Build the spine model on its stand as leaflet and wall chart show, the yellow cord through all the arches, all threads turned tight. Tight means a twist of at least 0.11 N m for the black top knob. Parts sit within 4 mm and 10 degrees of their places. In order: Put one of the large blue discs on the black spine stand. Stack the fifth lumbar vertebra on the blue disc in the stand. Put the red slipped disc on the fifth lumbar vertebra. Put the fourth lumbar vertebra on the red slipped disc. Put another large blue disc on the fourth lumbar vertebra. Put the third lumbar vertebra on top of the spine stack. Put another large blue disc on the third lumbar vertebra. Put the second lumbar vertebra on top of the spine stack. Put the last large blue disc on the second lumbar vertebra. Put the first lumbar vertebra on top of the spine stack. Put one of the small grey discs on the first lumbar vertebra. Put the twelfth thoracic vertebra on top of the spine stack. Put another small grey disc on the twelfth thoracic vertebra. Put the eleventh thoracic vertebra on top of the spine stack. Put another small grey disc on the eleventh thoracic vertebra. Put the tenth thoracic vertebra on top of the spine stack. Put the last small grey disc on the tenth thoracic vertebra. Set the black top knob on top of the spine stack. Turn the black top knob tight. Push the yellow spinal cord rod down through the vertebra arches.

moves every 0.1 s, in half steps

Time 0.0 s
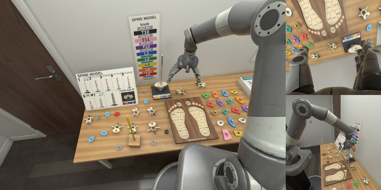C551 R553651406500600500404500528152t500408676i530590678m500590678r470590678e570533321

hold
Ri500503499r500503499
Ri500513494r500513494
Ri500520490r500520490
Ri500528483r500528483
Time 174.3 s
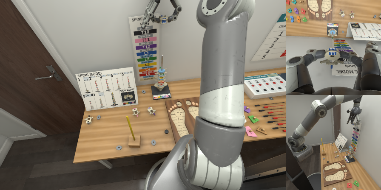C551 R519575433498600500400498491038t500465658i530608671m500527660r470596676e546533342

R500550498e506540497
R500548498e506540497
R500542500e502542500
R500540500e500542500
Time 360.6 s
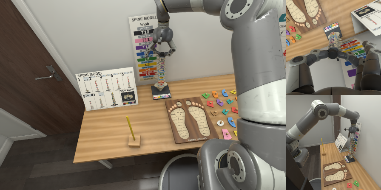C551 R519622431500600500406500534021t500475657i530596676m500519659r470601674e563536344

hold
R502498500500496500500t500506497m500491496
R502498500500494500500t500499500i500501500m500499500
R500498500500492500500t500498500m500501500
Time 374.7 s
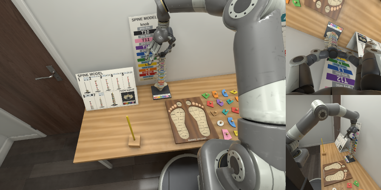C551 R519622431500600500408500460021t500476657i530606672m500520660r470598675e565536345

R500500502500536500500r500498501
R500500502500536500500r500497501
R501500504500536500500
R501500504500536498500
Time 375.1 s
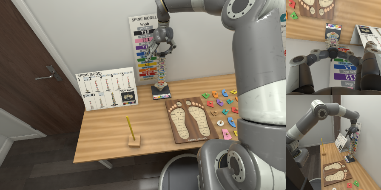C551 R519622431500600500401500487021t500476657i530606672m500520660r470595676e563536344

R500500502500536498500
R500500502500536500500
R502500502500536500500e502500500
R503500504500536500500
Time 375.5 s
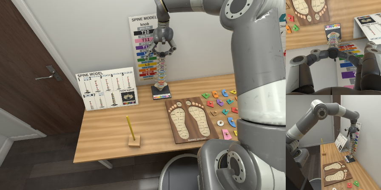C551 R519622431500600500401500511021t500476657i530606672m500520660r470595676e562535344

R503500504500536500500
R502500502500534500500
R502500502500522500500
hold
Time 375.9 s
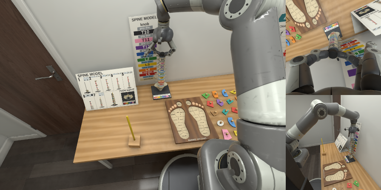C551 R519622431499600500406500534021t500476657i530606672m500520660r470595676e562535343

hold
R500500500500500500500
hold
hold
hold
R500500500
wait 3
Rm500482491r500499500
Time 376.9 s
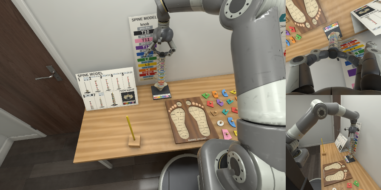C551 R519622431499600500406499534021t500476657i530606672m500520660r470595676e562535343

R500500502500496500500t500505498i500501499m500491496
R503500504500492498500t500499500i500501500m500499500r500501500
R503500504500492498500t500498500m500501500r500501500
R502500502500490500500t500497500i500501499m500502500
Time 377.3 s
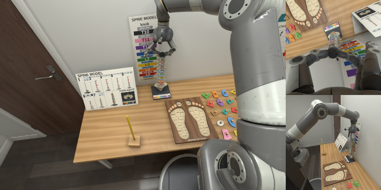C551 R519622431500600500405500530024t500474658i530605672m500521660r470595676e561535344

R502500502500482500500t500497500m500503500
R500500500500470500500t500494500i500506496m500507500r500509495
R498500498500444500500t500497500i500513491m500507499r500517491
R500500498500418500500i500513490r500517490
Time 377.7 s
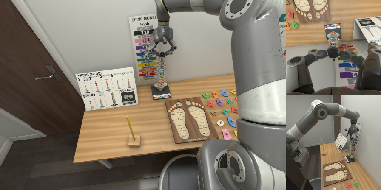C551 R519622431500600500400500496035t500469657i530614666m500528660r470607670e562535344

R502500498500408500500i500510492m500502500r500516489
R502500498500408500500i500505496r500514490e517508506
R500500498500408500500m500499500r500511492
R500500500500408500500i500505496m500499500
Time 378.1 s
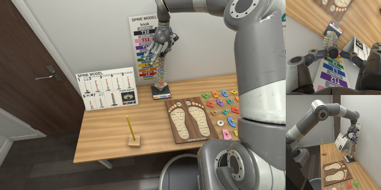C551 R520622431500600500427500432037t500469657i530620661m500529660r470624658e566537345

R500500500500408500500i500505496r500502498
R500500498500412500500i500504496
R502500500500428500500r500503497e513506504
R500500500500448500500i500503497
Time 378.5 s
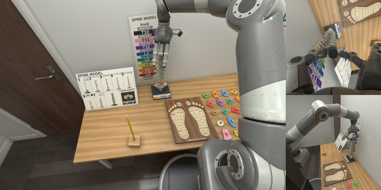C551 R520622431500600500479500402036t500469657i530621660m500529660r470622660e568538346

R500500500500474500500i500505496
hold
Ri500503497
R502500500500500500500
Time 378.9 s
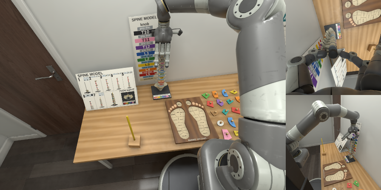C551 R520622431500600500486500401036t500469657i530625657m500529660r470622659e568538346

R500500500
hold
Rt500504500m500496500r500502498
R500500500500504500500t500505500m500495500
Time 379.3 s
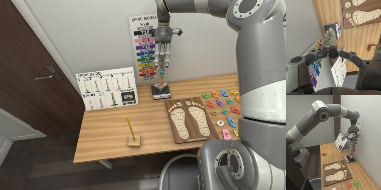C551 R520622431500600500486500401033t500471657i530625657m500527660r470622659e568538346

R500500500500508500500m500495500
R500500500500508500500t500503500m500495500
R500498498500508500500t500502500m500495500
R500498498500518500500t500503500m500500501
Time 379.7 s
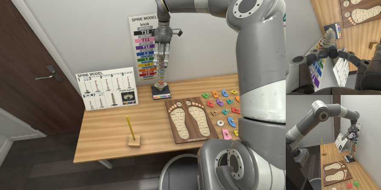C551 R520622431500600500480500402025t500474658i530625657m500522660r470621660e568538346

R500500500500532500500t500499500m500499500
R498500500500560500500t500502499i500497503m500494497r500501499
R500500500500584500500t500505497i500493506m500488494r500498502e491496497
R500500500500594500500t500508496i500493506m500485492r500494505
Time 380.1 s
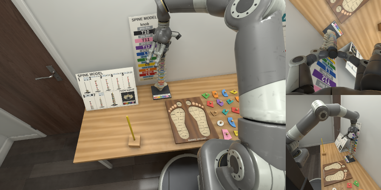C551 R519622431500600500441500419023t500474658i530623659m500521660r470620661e566537345

R500498502500596500500i500492506m500487493r500492506
R500498502500596498500t500508497i500492506m500486494r500492506e487494496
R500498502500596500500i500492506r500493505
R500498502500596500500i500492505r500493504
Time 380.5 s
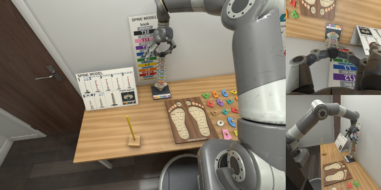C551 R519622431500600500402500480022t500475657i530613666m500520660r470611668e564536344

R500498502500592500500t500508496i500492505
R500498502500576500500i500492505r500495503
R500498502500554500500i500492505r500493504e496500499
R500498502500528500500i500492504r500493504
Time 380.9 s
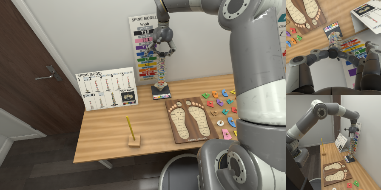C551 R519622431500600500407500537022t500475657i530603672m500520660r470604672e561535343

hold
hold
R502498502500496500500t500506497i500498501m500489495
R502498502500492500500t500502499i500501500m500496499r500501500
